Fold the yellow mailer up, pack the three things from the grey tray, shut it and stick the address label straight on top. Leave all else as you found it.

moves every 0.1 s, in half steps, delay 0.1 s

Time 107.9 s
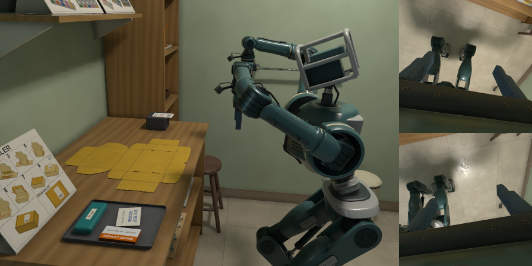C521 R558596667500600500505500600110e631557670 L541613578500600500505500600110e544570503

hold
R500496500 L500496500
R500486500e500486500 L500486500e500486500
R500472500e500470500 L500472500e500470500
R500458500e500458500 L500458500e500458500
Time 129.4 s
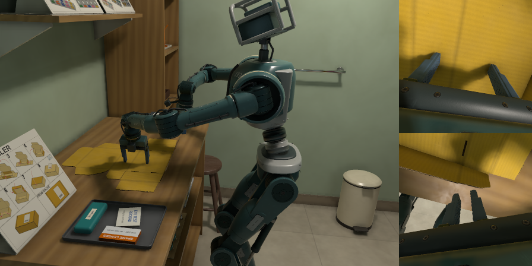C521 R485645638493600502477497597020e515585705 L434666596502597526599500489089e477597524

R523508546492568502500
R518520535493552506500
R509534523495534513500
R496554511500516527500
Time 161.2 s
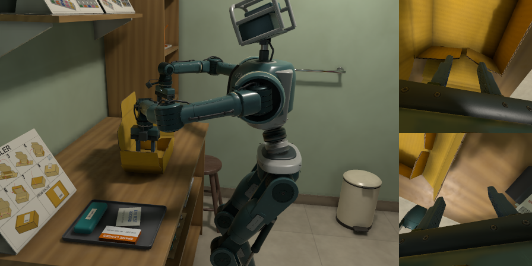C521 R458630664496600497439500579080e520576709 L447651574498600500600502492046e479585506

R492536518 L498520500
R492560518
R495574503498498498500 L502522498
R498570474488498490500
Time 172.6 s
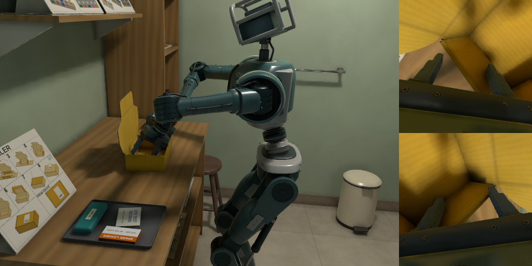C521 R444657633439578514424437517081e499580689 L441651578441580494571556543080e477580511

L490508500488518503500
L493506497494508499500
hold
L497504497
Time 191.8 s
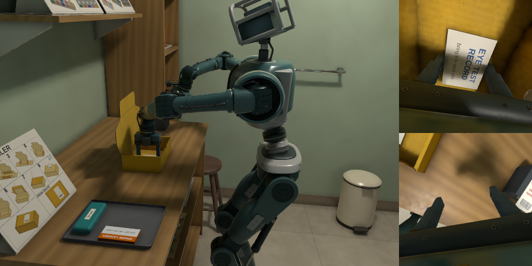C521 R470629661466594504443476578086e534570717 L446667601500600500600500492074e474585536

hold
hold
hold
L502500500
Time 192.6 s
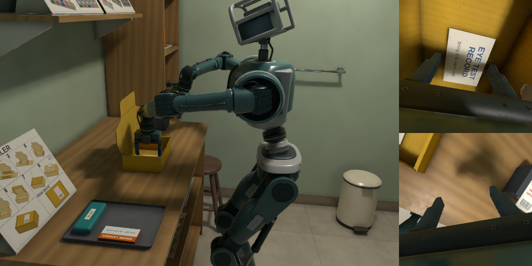C521 R470629661466594504443476578086e534570717 L446661601500600500600500492087e474581534

L500396490e498434480
L499404478
L496430448
L495460415
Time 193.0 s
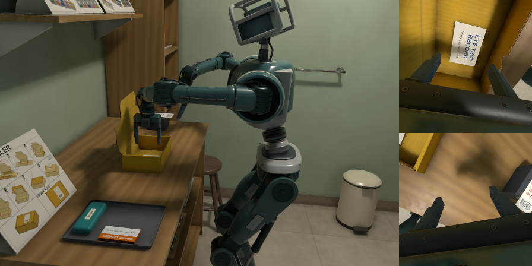C521 R470629661466594504443476578086e534570717 L446641598499600500600501492087e474570527

L493482387
L491492371e526488389
L492498354500500498500e540492378
L491498344e551494380
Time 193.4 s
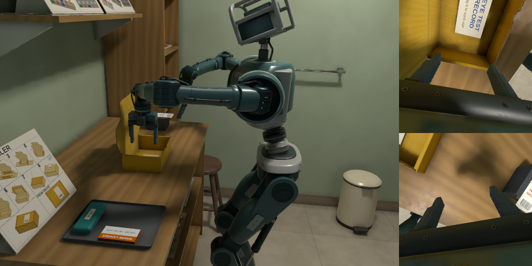C521 R470629661466594504443476578086e534570717 L444637573499600500600501492087e479567503

L488500349e554502394
L488498365e554502412
L487498390e547500434
L485500407
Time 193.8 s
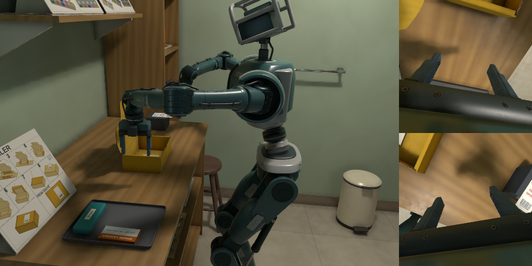C521 R470629661466594504443476578086e534570717 L442637540500600500600500492087e490568484

L470500404
L455502391500500500500
L438502381
L427502375e502506498
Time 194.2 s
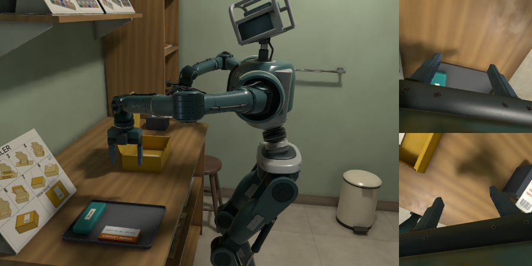C521 R470629661466594504443476578086e534570717 L433637518500600501600500492087e496570478

L430506379498502500500e492506508
L436512387e487510515
L453524402
L469534419
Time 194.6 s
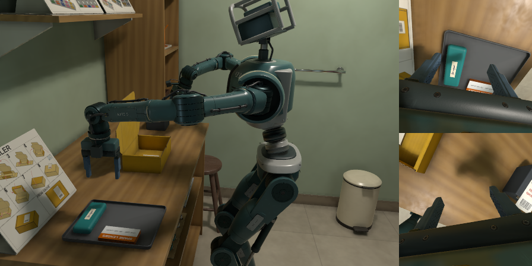C521 R470629661466594504443476578086e534570717 L421639497501600500600499491087e493572480

L483540434
L490540447
L495526470
L498510490
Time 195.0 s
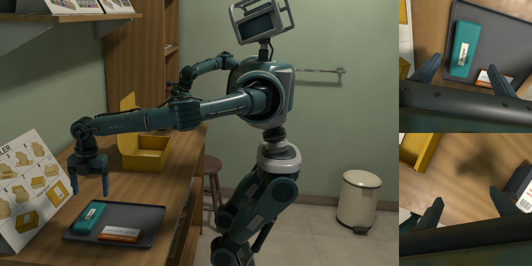C521 R470629661466594504443476578086e534570717 L418647484501600500600499491087e492577482

hold
hold
L500518500500500500478
L500536500
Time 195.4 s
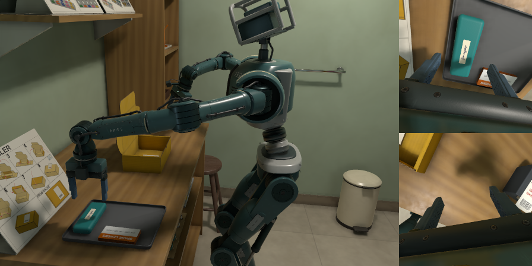C521 R470629661466594504443476578086e534570717 L418648483500600500600500491086e492578482

L500548500
L500546500500498502500
L500546500
L500546500
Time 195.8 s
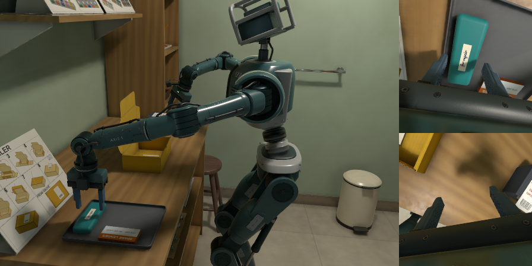C521 R470629661466594504443476578086e534570717 L418658483500600500600500492065e491583483

L498544500
L500540500e491514514
L500526500
hold
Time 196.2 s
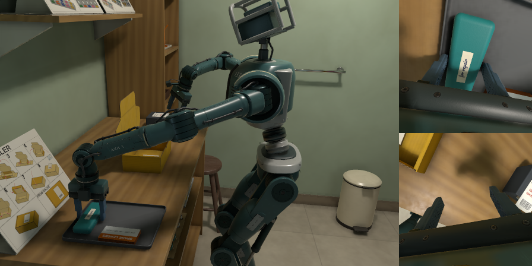C521 R470629661466594504443476578086e534570717 L418666483500600500600500492065e489586486

hold
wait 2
L500500500500500500486
hold
hold
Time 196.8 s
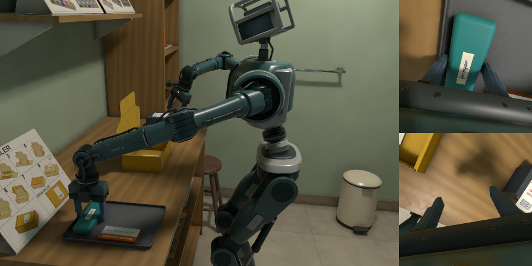C521 R470629661466594504443476578086e534570717 L418666483500600500600500492059e489586486

hold
L500496500
L500482500500500498494
L498462500
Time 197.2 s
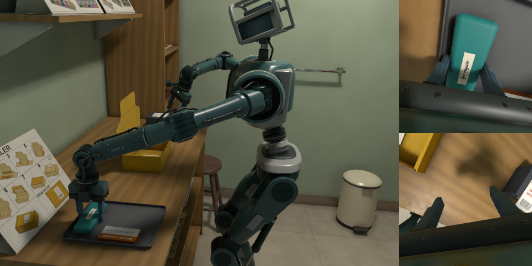C521 R470629661466594504443476578086e534570717 L418665483500600500600500492055e489585486

L496438501
L500422500
L500424500
L500438500
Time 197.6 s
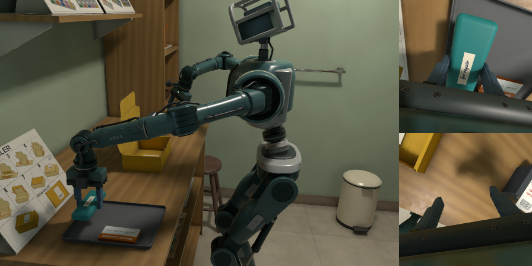C521 R470629661466594504443476578086e534570717 L418649483500600500600500492055e491579483

L500466500500500500500
L500488500
hold
hold
hold
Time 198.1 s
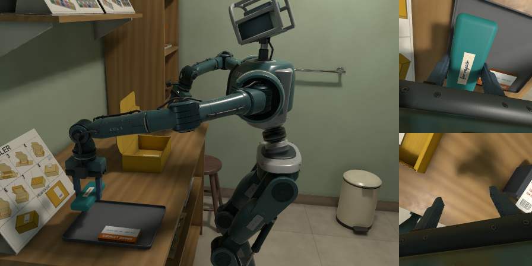C521 R470629661466594504443476578086e534570717 L418646483500600500600500492055e492577482

L502482520
Re500502500 L506464546e505474495
L514454573e508466492
Re500498500 L529456594
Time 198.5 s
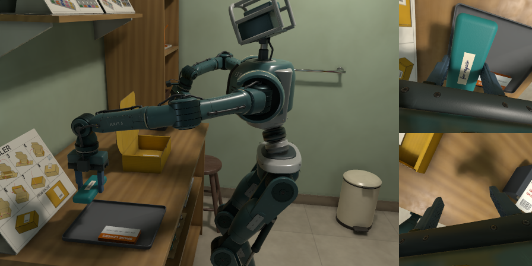C521 R470630661466594504443476578086e534570717 L420639494500600500600500492055e493573481

L549472608
L566486618
L578500628
L577500632
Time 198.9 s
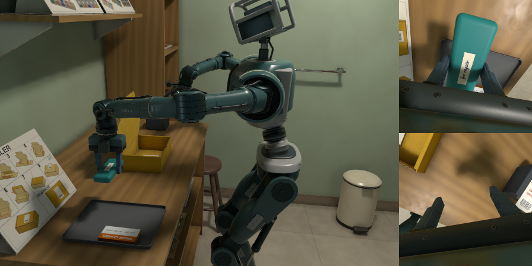C521 R470629661466594504443476578086e534570717 L431636516499600499600501492055e496569478

L563502623
L545502611
L527500601e463494545
L517500601e459494554
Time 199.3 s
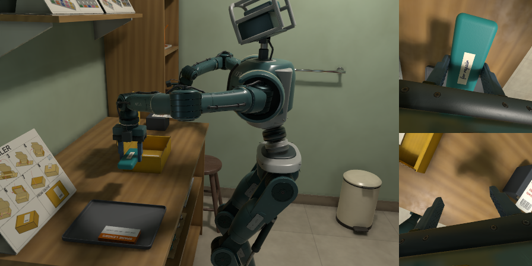C521 R470629661466594504443476578086e534570717 L442637542500600500600500492055e491568484

L512500618e451496573
L510500637e445494594
L510500652
L510500654
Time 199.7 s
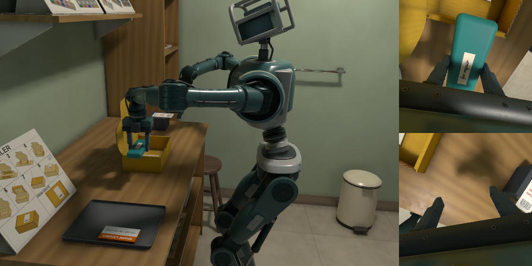C521 R470629661466594504443476578086e534570717 L444637571500600500600500492055e480567502

L509500648
L508502636e475502618
L506516607
L503534575
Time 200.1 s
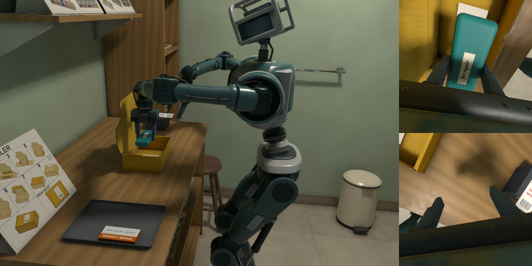C521 R470629661466594504443476578086e534570717 L446639597500600500600500492055e474568527

L501562541
L500582516
L500588502
L500582500500500500500e503542512
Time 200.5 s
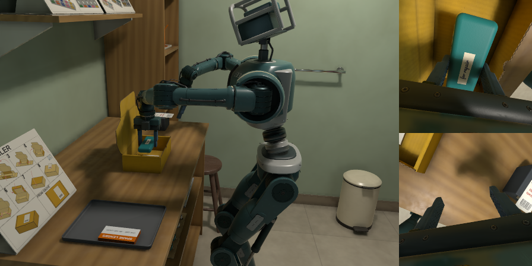C521 R470629661466594504443476578086e534570717 L446655601500600500600500492055e474578533

L500568500e503530514
L500550498
L500526498
L500508500
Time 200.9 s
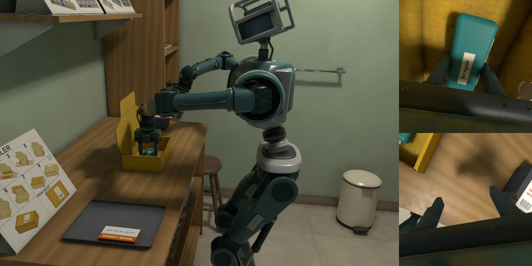C521 R470629661466594504443476578086e534570717 L446664601500600500600500492055e474583535

hold
hold
hold
L500500500500500500515
hold
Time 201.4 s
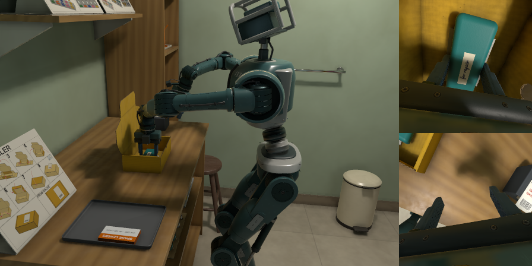C521 R470629661466594504443476578086e534570717 L446664601500600500600500492060e474583535

hold
hold
L500496500
L500480500
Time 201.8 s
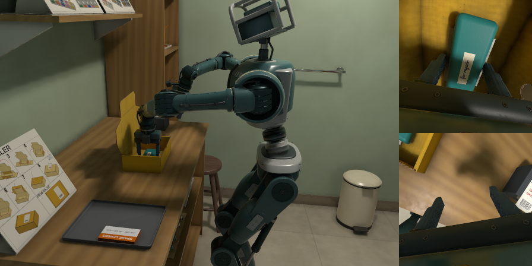C521 R470629661466594504443476578086e534570717 L446664601500600500600500492070e474583535

L500456500
L500426500
L499404496
L498402482e500444471
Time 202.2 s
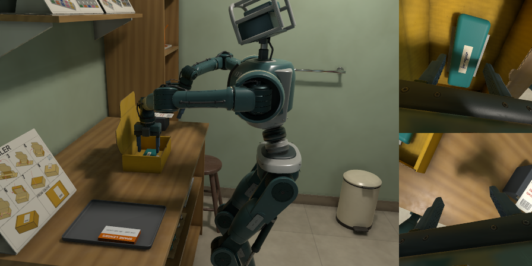C521 R470629661466594504443476578086e534570717 L446648600499600500600501492070e474576532

L497416462e501448461
L494446428e507462431
L493474397e513482405
L494492372e522494388
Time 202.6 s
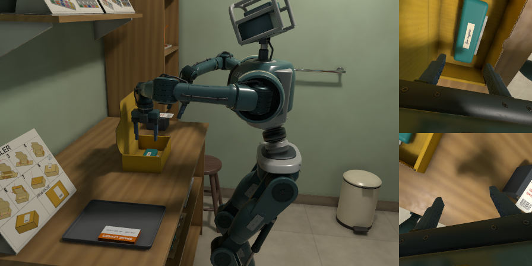C521 R470629661466594504443476578086e534570717 L445638587499600500600501492070e475568518

L493496360e533492384
L490496348e545494381
L489496344e554502385
L488498355e554504404
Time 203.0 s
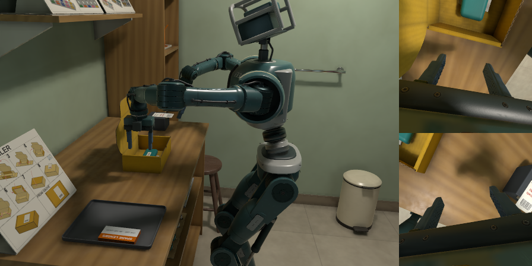C521 R470629661466594504443476578086e534570717 L443637556499600500600501492070e484567493

L489500379e549500427
L490500410500496498500
L492500430500492498500
L497502433498482500500
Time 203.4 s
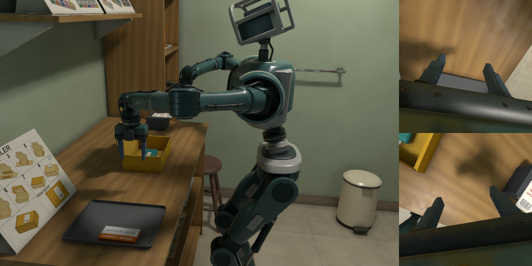C521 R470629661466594504443476578086e534570717 L441637535500600501600500495070e493568481

L500500426498468500500
L503500415500450500500
L505500403500436500500
L508500392500422500500e555500455
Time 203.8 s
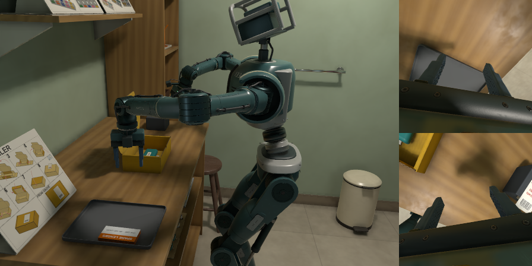C521 R470629661466594504443476578086e534570717 L442637514500600500594500534070e502570472

L509500387500414498500
L511500395500416498500
L511502405500426498500
L510502410498428500500
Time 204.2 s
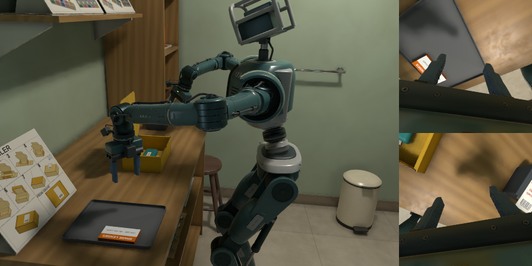C521 R470629661466594504443476578086e534570717 L444637493500600501560499580070e512571465

L508504410498428500500
L508508410500436500500
L506514417500448500500
L502522426500464500500
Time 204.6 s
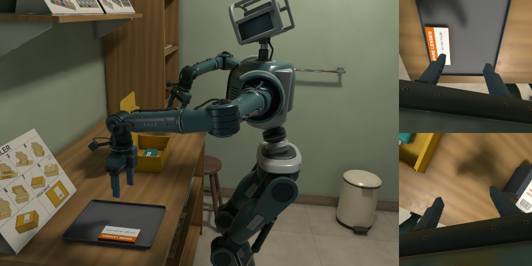C521 R470629661466594504443476578086e534570717 L446639474500600500520500598070e519573461

L500530436500478500500
L497538443
L497538449498498500500
L497524470
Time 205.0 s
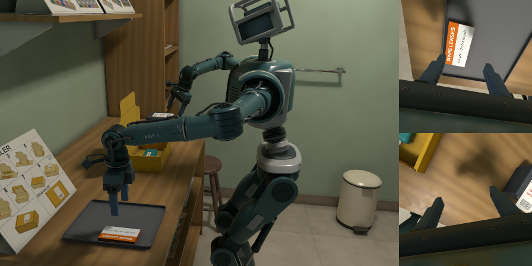C521 R470629661466594504443476578086e534570717 L446646464500600501514499599070e519575461

L498508490
hold
L500500500
L500504500
Re500502500 L500524498e493498504
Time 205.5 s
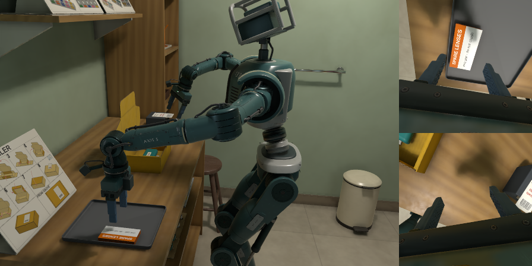C521 R470629661466594504443476578086e534570717 L445647463500600500514500599070e519575461

L499548496e485504505
L497560497e481510508
L499562496
L500554498
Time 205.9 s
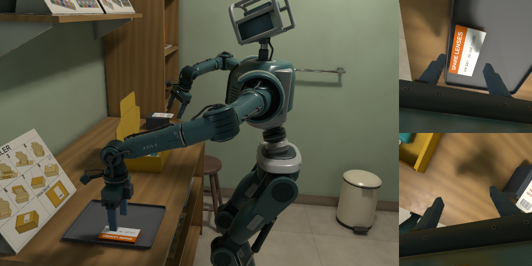C521 R470629661466594504443476578086e534570717 L445657462500600500514500599070e516577463

L500544498
L500524502
L500508502
L502500508
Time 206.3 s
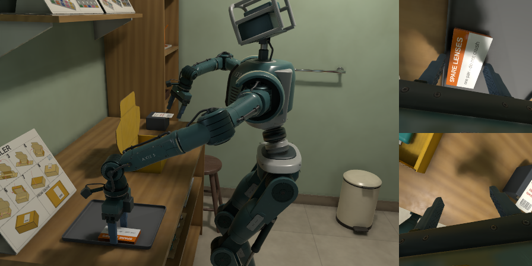C521 R470629661466594504443476578086e534570717 L445664462500600500514500599070e514578464

L503500512
L502500516
L501502514
L500508510
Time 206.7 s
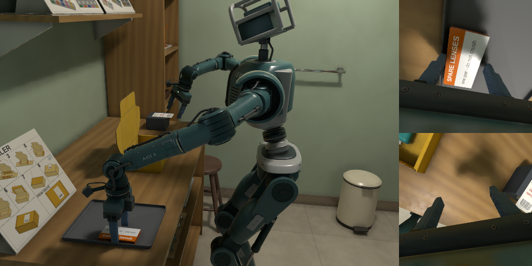C521 R470629661466594504443476578086e534570717 L445664464500600500514500599070e514578464

L501514504
L500516502
hold
hold
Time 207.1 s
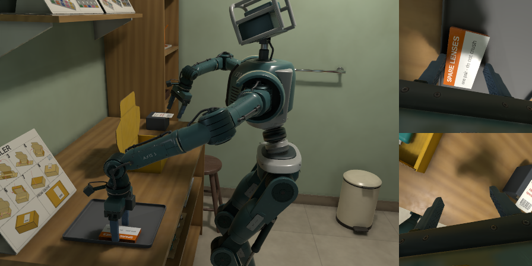C521 R470629661466594504443476578086e534570717 L445664465499600498514502599070e514578464

L500508500494500499500
L498504498488500501500
L498502498490500500500
L500500502
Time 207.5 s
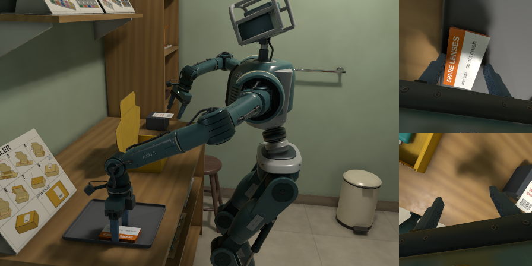C521 R470629661466594504443476578086e534570717 L445665465499600492514508599070e514578464

L501498506
L502498508
L502500510
L502502510502500500500
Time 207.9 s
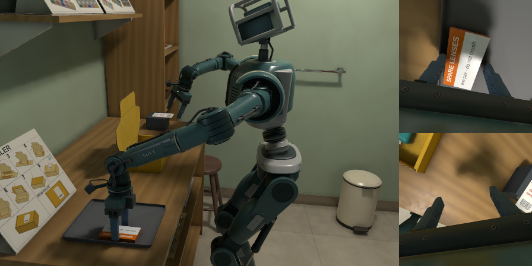C521 R470629661466594504443476578086e534570717 L445665466499600491513509599070e514578464

L499506506510500500500
L498508502518500498500
L500506498514500499500
L500502500
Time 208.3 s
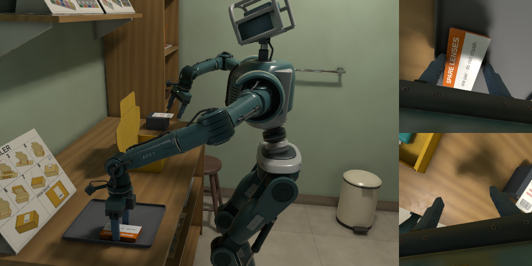C521 R470629661466594504443476578086e534570717 L445666467500600499513501599070e514579464

hold
hold
L500500500500500500484
hold
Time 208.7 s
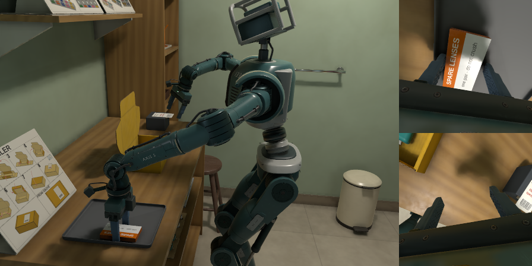C521 R470629661466594504443476578086e534570717 L445666467500600500514500599070e514579464

L500500500
hold
L500498500
L500484498500500500495
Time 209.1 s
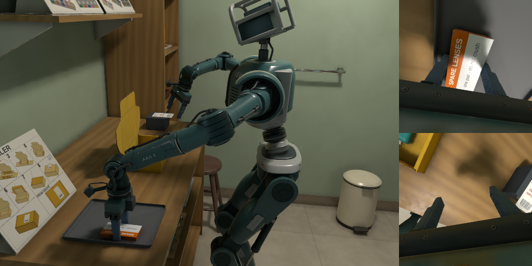C521 R470629661466594504443476578086e534570717 L445666467500600500514500599059e514579464

L500464498
L500438498e514478491
L500422498
L500424500
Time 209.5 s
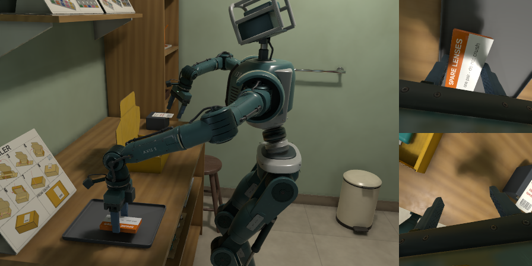C521 R470629661466594504443476578086e534570717 L445654467499600500514500599058e517575462

L500440500
L500466500
L500488500
hold
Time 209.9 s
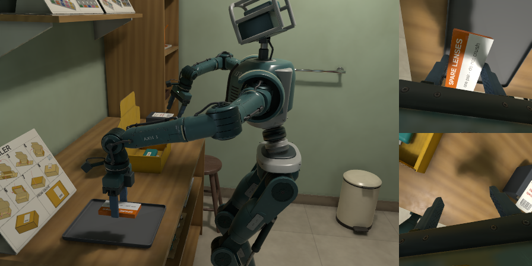C521 R470629661466594504443476578086e534570717 L445646466500600500513500599058e519574461

hold
L501482522500506500500
L502466547500516500500
L505454575500528500500
L504456600500538498500
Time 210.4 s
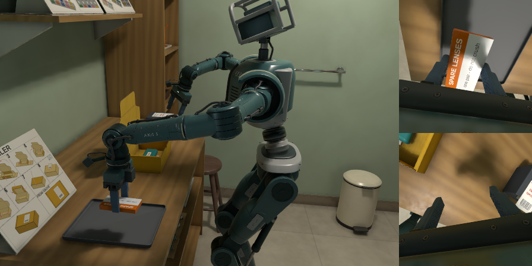C521 R470629661466594504443476578086e534570717 L446642473499600500521500598058e519573461

L501468623500550498500e469482517
L500484637500560500500e456482524
Re498494498 L499494640500562500500e448488532
L499500640502562500500e441490538
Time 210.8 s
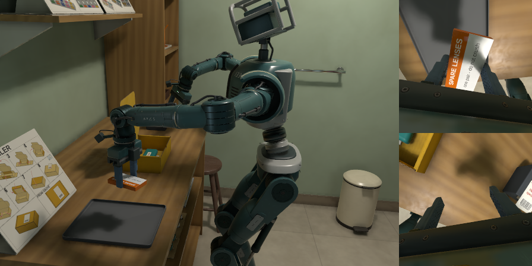C521 R470629661466594504443476578086e534570717 L446636499500600499556501583058e511570466

L498502636502562500500e435488548
L498500636502564500500e434488554
L499498640500564500500e427490568
L498500646500564500500e424494581
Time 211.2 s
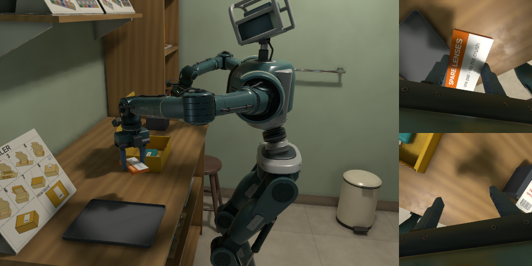C521 R470629661466594504443476578086e534569717 L445636528500600500587500550058e496567478

L499500650502562500500e427492592
L497500650502558500500
L500500644500548502500
L502502635500536502500
